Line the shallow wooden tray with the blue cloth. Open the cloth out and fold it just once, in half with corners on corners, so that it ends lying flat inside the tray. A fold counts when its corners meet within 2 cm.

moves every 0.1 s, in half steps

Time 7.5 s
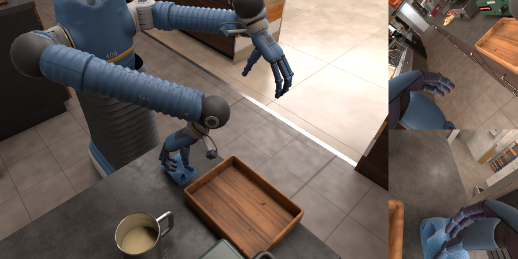C545 R485679384504600499400504507036t515515644i523566642m506565642r490565637e392596415 L547634430500600500436500577116t515527639i523389642m506389642r490388637e554643552

Rt500505500i500495500m500495500r500495500
Rt500505500i500495500m500495500r500495500
Rt500505500i500495500m500495500r500495500
Rt500505500i500495500m500495500r500495500
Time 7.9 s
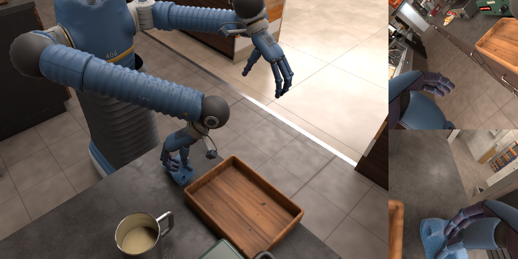C545 R485679384504600499400504507027t515518644i523561642m506559642r490559638e392596415 L547634430500600500436500577116t515527639i523389642m506389642r490388637e554643552

Rt500505500i500494500m500495500r500495500
Rt500505500i500494500m500495500r500495500
Rt500505500i500494500m500495500r500495500
Rt500505500i500494500m500495500r500495500
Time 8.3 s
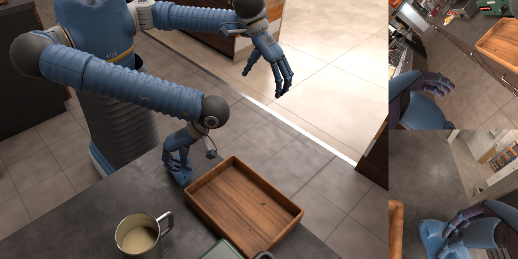C545 R485679384504600499400504507018t514521644i523555643m506553642r490552638e392596415 L547634430500600500436500577116t515527639i523389642m506389642r490388637e554643552

R497502499t501505500i500493500m500495500r500495500
Rt501505500i500493499m500494500r500495500
Rt501505500i500493499m500494500r500495500
Rt501500500i499493499m500494499r500495500
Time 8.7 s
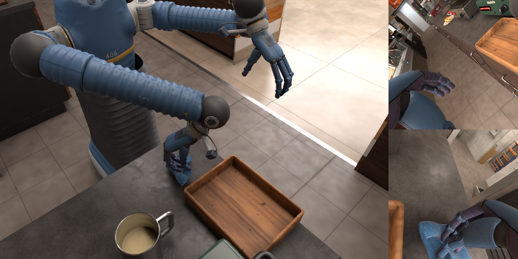C545 R485679384504600499400504507009t515523644i524547642m506547643r490546638e392596415 L547634430500600500436500577116t515527639i523389642m506389642r490388637e554643552

Ri499494500m500494499r500495500
Rt500502500i499499499m500499499
Rt500507500i499498498m500499499
Rt501511500i499497498m500499499
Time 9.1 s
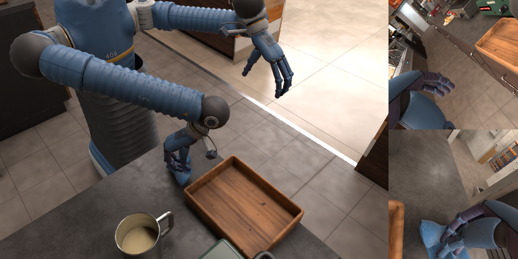C545 R485679384504600499400504507006t514524644i522544641m506544642r490542638e392596415 L547634430500600500436500577116t515527639i523389642m506389642r490388637e554643552

Rm500498499
hold
Ri499497499
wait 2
R489472500501492502500e509480516 L481492491492504506500t500498501i500502500m500502500r500502500
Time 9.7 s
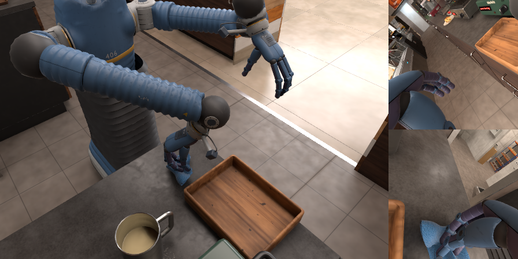C545 R485678384504600500400504506004t515525644i522544642m506544642r490542638e392596415 L546634429499600500436500577116t515527639i523389642m506389642r490388637e554643552

R482442499501482502500e499464518 L464488483485508511500t500495502i500506500m500506500r500506500
R480420500500478500500t500508500i500496498m500497499e487462514 L453484476480512515500t500492502i500509500m500509500r500509500
R480422500500478500500e485470511 L450484474477512518500t500490502i500510500m500510500r500510500
R480422498500476500500e483470512 L448486470476514521500t500490501i500510500m500510500r500510500
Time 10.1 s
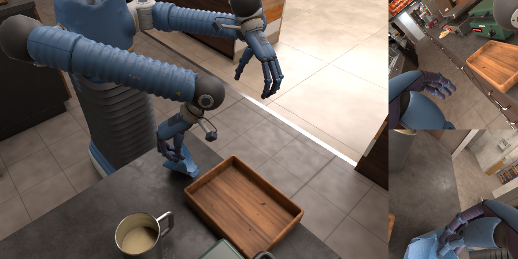C545 R481663383503600500401503490003t515526644i523543642m506545642r490542638e388586418 L536631423487598485442505581102t515517641i523400642m506400642r490399637e554648551

R477420497500474500500e478470509 L448484470479514522500t499493502i500510500m500510500r500510500
R473418498500472500500m500496498e473468509 L448486470479514522500t500490500i500510500m500511500r500511500
R469416498500472500500e467466510 L448486470479514522500t500492500i500511500m500511500r500511500
R459414496500468500500e459466506 L448486470479514522500i500511500m500511500r500511500
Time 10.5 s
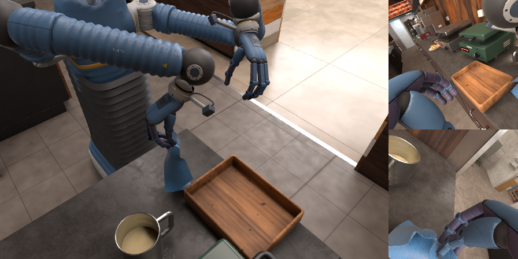C545 R476646382503600501405504470003t515526644i523543642m507545642r490542638e379577421 L525628416470591473450509586077t515506642i523414642m506414642r490413637e552655547

R453416496500466500500t500508500e450466506 L448486470479516522500t500495500i500511500m500511500r500510500
R447420494500464500500 L449488467480516524500t500493499i500511500m500511500r500510500
R446422495500462500500 L452488468480516524500t500491499i500511500m500511500r500511500
R443424494500462500500 L449488467482516523500t500494501i500505500m500505500r500505500
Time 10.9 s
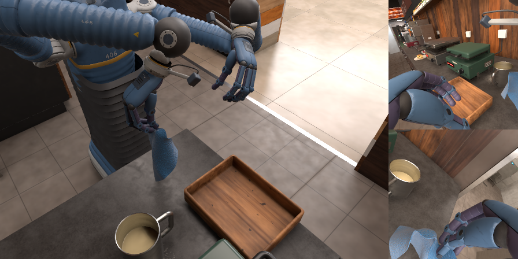C545 R466632381503600502414504448002t515526644i523543642m507545642r490542638e364569422 L515626409454582465458514590059t515500643i523426642m506426642r490425637e549664542

R446426495500464500500e437478505 L449488467482516525500t500493501i500504500m500504500r500505500
R450434495500468500500e446482506 L449488467482518525500t500491501
R460446498500474500500e458490503 L453488470482518525500t500493501i500501500m500501500
R478468499500486500500 L459490474485514521500t500493501i500506499m500503499
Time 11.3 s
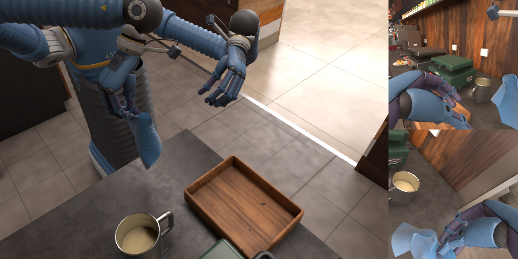C545 R456618380502600503429504430002t515526644i523543642m507545642r490542638e350564423 L504623402436567463467519592046t515491644i523430642m506430642r490430637e544673535

L467492479489510515500t500499500i500501500m500501500
L483494490493506509500t500497500
R500496504498500501500 Lt500492501i500503500m500502500
Lt500480501i499510497m500505498
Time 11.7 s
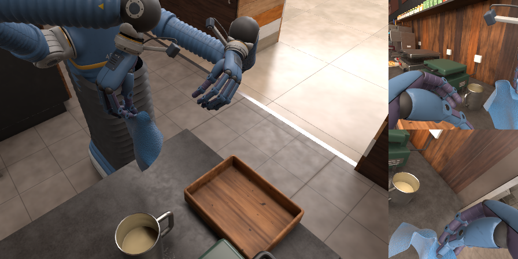C545 R455617380502600503430503428002t515526644i523543642m507545642r490542638e349564423 L499622399429560463470521593036t515484645i523434642m506432642r490430637e541677532

Lt500501500i500499500m500499500
Lt500507499i500494501
hold
R502498504
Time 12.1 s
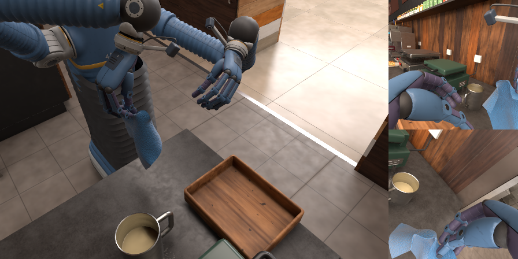C545 R455617380502600502430503428002t515526644i523543642m507545642r490542638e349564424 L499622399429560463470521593041t515486644i523431642m506431642r490430637e541677532

R504498505 L500496504
hold
hold
hold
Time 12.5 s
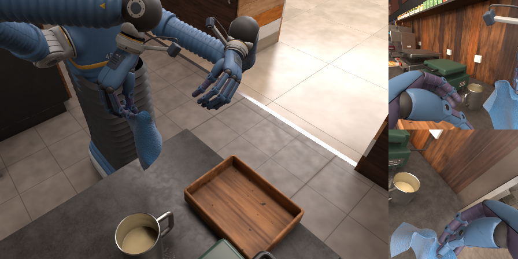C545 R456617380502600502430503428002t515526644i523543642m507545642r490542638e349564423 L499622399429560463470521593041t515487644i523431642m506431642r490430637e541677532

L499496503
hold
R500496504
hold
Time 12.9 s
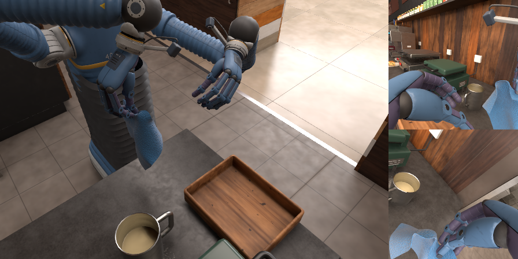C545 R456617380502600502430503428002t515526644i523543642m507545642r490542638e349564423 L499622399429560463470521593041t515487644i523431642m506431642r490430637e541677532

hold
hold
hold
hold
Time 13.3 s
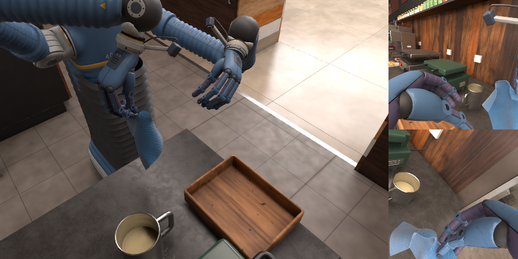C545 R456617380502600502430503428002t515526644i523543642m507545642r490542638e349564424 L499622399429560463470521593041t515487644i523431642m506431642r490430637e541677532

hold
hold
hold
hold
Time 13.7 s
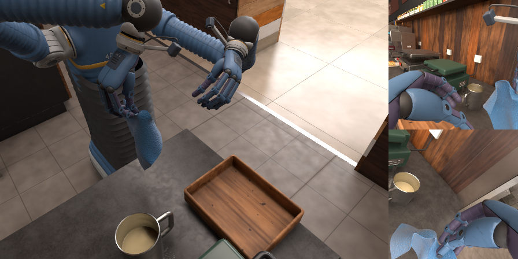C545 R456617380502600502430503428002t515526644i523543642m507545642r490542638e349564424 L499622399429560463470521593041t515487644i523431642m506431642r490430637e541677532

hold
hold
hold
hold
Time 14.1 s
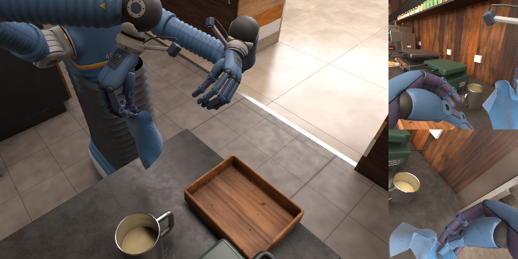C545 R456617380502600502430503428002t515526644i523543642m507545642r490542638e349564424 L499622399429560463470521593041t515487644i523431642m506431642r490430637e541677532

hold
hold
hold
hold
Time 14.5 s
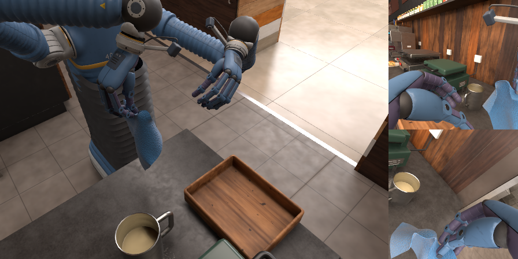C545 R456617380502600502430503428002t515526644i523543642m507545642r490542638e349564424 L499622399429560463470521593041t515487644i523431642m506431642r490430637e541677532

hold
hold
hold
hold
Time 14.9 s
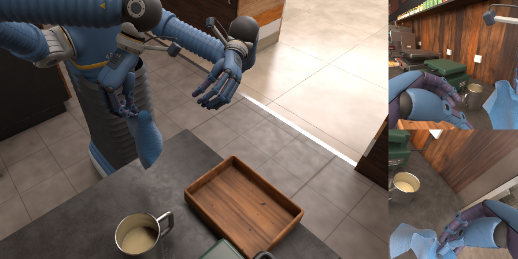C545 R456617380502600502430503428002t515526644i523543642m507545642r490542638e349564424 L499622399429560463470521593041t515487644i523431642m506431642r490430637e541677532

hold
hold
hold
hold
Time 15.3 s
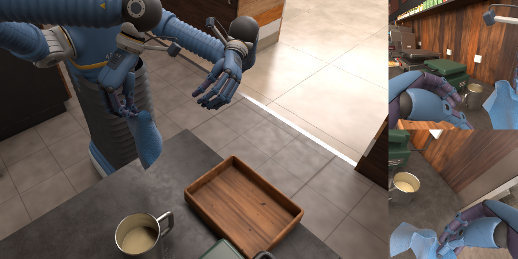C545 R456617380502600502430503428002t515526644i523543642m507545642r490542638e349564424 L499622399429560463470521593041t515487644i523431642m506431642r490430637e541677532

hold
hold
hold
hold
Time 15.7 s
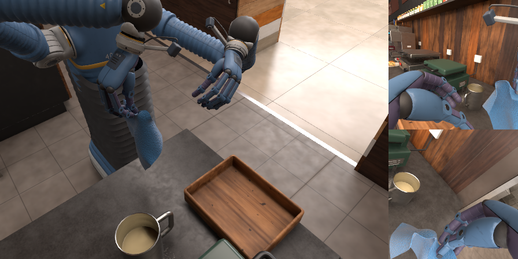C545 R456617380502600502430503428002t515526644i523543642m507545642r490542638e349564424 L499622399429560463470521593041t515487644i523431642m506431642r490430637e541677532

hold
hold
R499496503500512500500 L485500495496492502500
R499496503500524500500 L473504488495482504500
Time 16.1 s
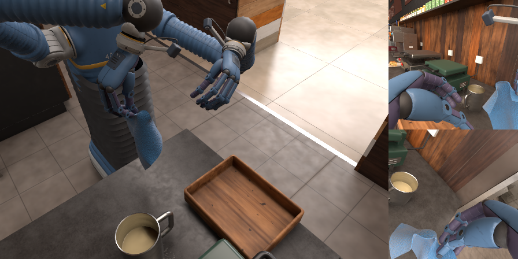C545 R456617380502600502426503432002t515526644i523543642m507545642r490542638e350564424 L497622398430559459466522591041t515487644i523431642m506431642r490430637e541678532

R499496503500532500500 L464508481493476505500
R499496503500536500500 L459506480489474505500
R499498503500532500500e536504502 L456506479488474503500
R499498503500526500500 L456508479488474503500
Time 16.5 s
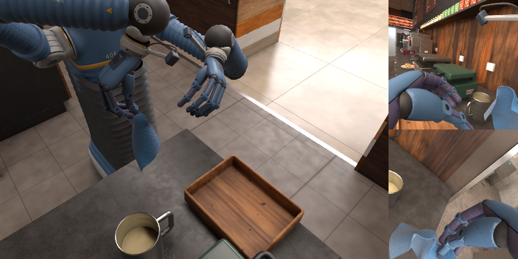C545 R456618380503600502413503452002t515526644i523543642m507545642r490542638e355564424 L490624392438554443449527581041t515487644i523431642m506431642r490430637e539683531

R499494503500514500500 L456508479488474503500e477526482
L456508478490474502500
L456506478489474500500
L456510478489474500500
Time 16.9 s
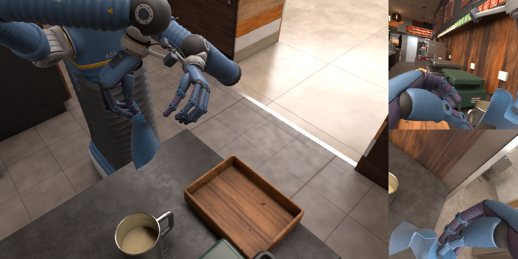C545 R455617380503600502411503455002t515526644i523543642m507545642r490542638e356564425 L481626386450548428434532568041t515487644i523431642m506431642r490430637e533688526

L457514470489476500500
R502496504 L456516462491482499500
L463520459496488500500e461520464
L473518462e471510473
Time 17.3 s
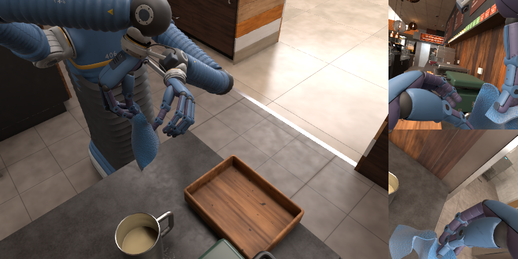C545 R456618380503600502411503455002t515526644i523543642m507545642r490542638e356564425 L473631377459545421427535558041t515487644i523431642m506431642r490430637e524694517

L481518465e475510478
L483514470e477508482
L488508483e485508489
Le494504496
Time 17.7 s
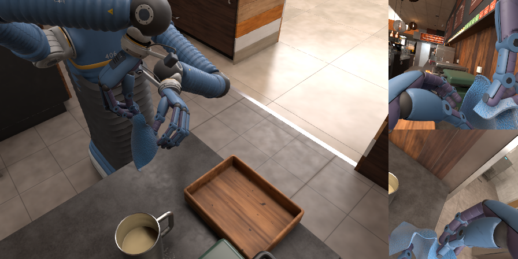C545 R456617380503600502411503455002t515526644i523543642m507545642r490542638e356564425 L470634371459545421427535558041t515487644i523431642m506431642r490430637e520695513

hold
hold
hold
hold
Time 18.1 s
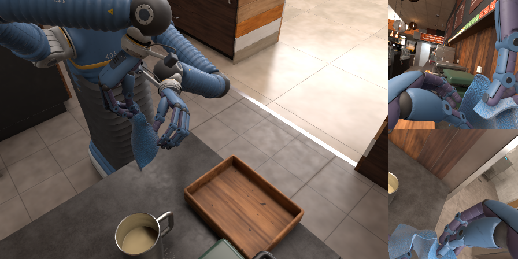C545 R456617380503600502411503455002t515526644i523543642m507545642r490542638e356564425 L470634371459545421427535558041t515487644i523431642m506431642r490430637e520695513

L499494503
R498494505
hold
hold
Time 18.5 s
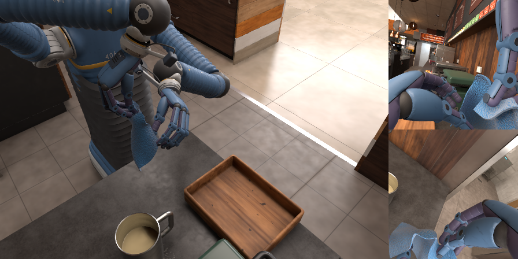C545 R455617380503600502411503455002t515526644i523543642m507545642r490542638e356564425 L470634371459545421427535558041t515487644i523431642m506431642r490430637e519695513

hold
hold
hold
hold
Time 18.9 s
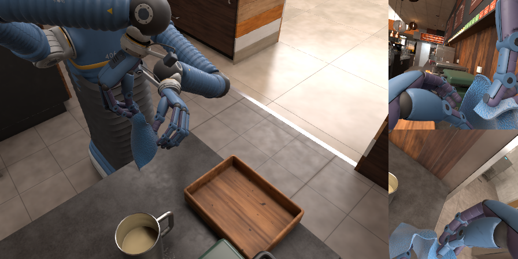C545 R455617380503600502411503455002t515526644i523543642m507545642r490542638e356564425 L470634371459545421427535558041t515487644i523431642m506431642r490430637e519695513

hold
hold
Li500501500r500501500
Lt500496500i500504500m500504500r500504500
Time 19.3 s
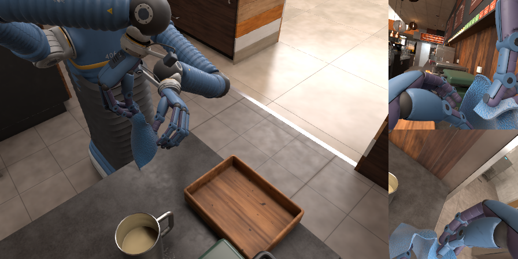C545 R455617380503600502411503455002t515526644i523543642m507545642r490542638e356564425 L470634371459545421427535558041t515487644i523431642m506431642r490431637e519695513

Lt500495500i500505500m500505500r500505500
Li500505500r500505500
Lt500495500i500505500m500505500r500505500
Lt500495500i500505500m500505500r500505500
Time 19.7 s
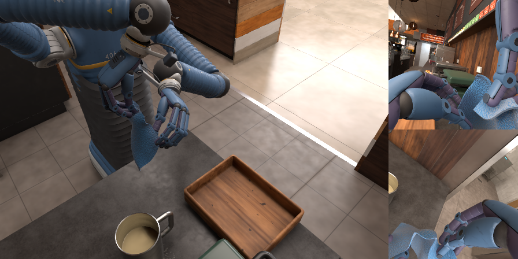C545 R455617380503600502411503455002t515526644i523543642m507545642r490542638e356564425 L470634371459545421427535558028t515480644i523438642m506437642r490437637e519695513

Lt500495500i500505500m500505500r500505500
Lt500495500i500505500m500505500r500505500
Lt500495500i500505500m500505500r500505500
Lt500495500i500505500m500505500r500505500
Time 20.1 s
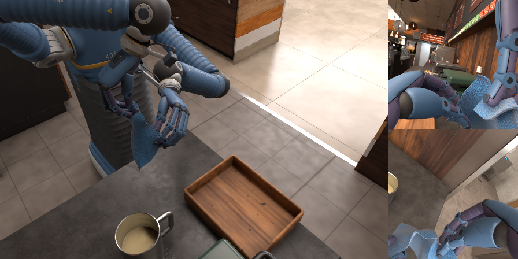C545 R455617380503600502411503455002t515526644i523543642m507545642r490542638e356564425 L470634371459545421427535558015t515474644i523444642m506444642r490444637e519695513

Lt500496500i500505500m500505500r500505500
Lt500496499i500505500m500505500r500505500
Lt500496499i500505500m500505500r500505500
Lt500496499i500505500m500505500r500505500
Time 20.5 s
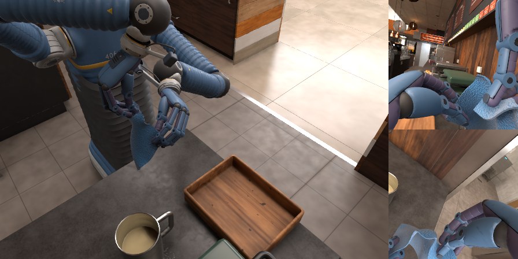C545 R455617380503600502411503455002t515526644i523543642m507545642r490542638e356564425 L470634371459545421427535558003t515468644i523451642m506450642r490450638e519695513

Lt499495499i500505500m500505500r500505500
Lt499495499i500505500m500505500r500505500
Lt500495499i500507499m500505500r500505500
Lt500499500m500506500r500504500
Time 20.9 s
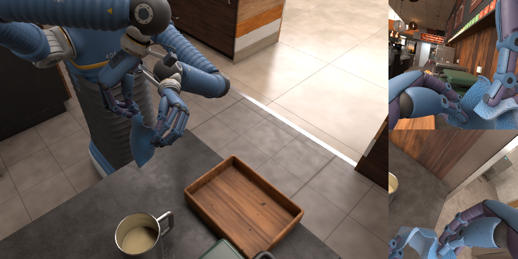C545 R455617380503600502411503455002t515526644i523543642m507545642r490542638e356564425 L470634371459545421427535558000t515467644i524453644m506454643r490456638e519695513

Lt500495499i498505497m500502498
Lt500488499i497507496m500503497
Lt501482498i497509495m500504496
hold
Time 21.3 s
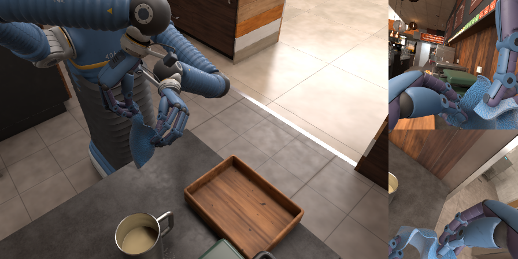C545 R455617380503600502411503455002t515526644i523543642m507545642r490542638e356564425 L470634371459545421427535558000t515466644i524453643m506453643r490458638e519695513

hold
hold
hold
hold
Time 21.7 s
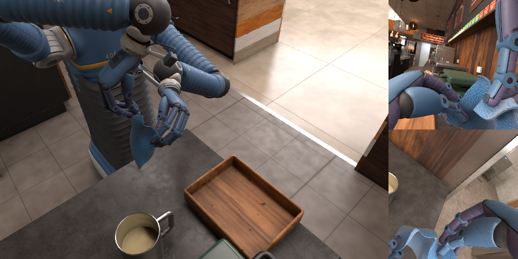C545 R455617380503600502411503455002t515526644i523543642m507545642r490542638e356564425 L470634371459545421427535558000t515466644i525453643m506453643r490458638e519695513

hold
hold
hold
hold
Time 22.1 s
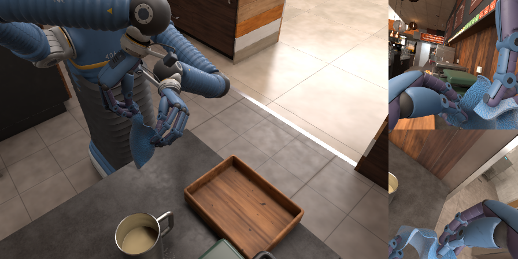C545 R455617380503600502411503455002t515526644i523543642m507545642r490542638e356564425 L470634371459545421427535558000t515466644i525453643m506453643r490458638e519695513

hold
hold
hold
R496498500497498499500 L498494496503508497500
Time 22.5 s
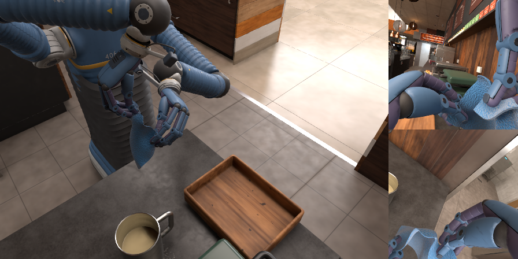C545 R455617380503600502411503455002t515526644i523543642m507545642r490542638e356564425 L470634371458545421427535559000t515466644i525453643m506453643r490458638e519695513

R490502498496496500500 L495492489508514492500
R488502497495494498500 L492490486509518490500
R488502497495492498500 L491492484510520487500
R486502497493490499500 L493490483510522487500
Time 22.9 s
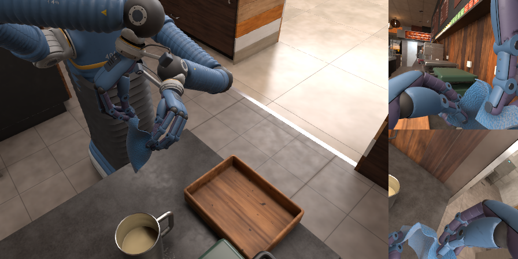C545 R453619378504600498413503450002t515526644i523543642m507545642r490542638e352564424 L468633368452554431439536570000t515466644i525453643m506453643r490458638e522687512

R486502497493492499500 L493490483510522487500
R486502497493492499500 L491492484509522485500e508450492
R487504495493492499500 L491490484507522486500e504450490
R485502495494492496500 L491490484507520486500
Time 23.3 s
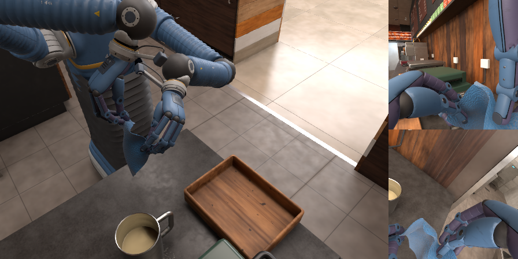C545 R450620377506600493417501445002t515526644i523543642m507545642r490542638e347564423 L466633364448563443455537581000t515466644i525453643m506453643r490458638e524676510

R486504497494492496500 L491494484506520484500
R486504497493490499500 L490492482505522485500
R486504497493490499500 L490492482505522485500
R485502495495492498500 L488490483505520485500
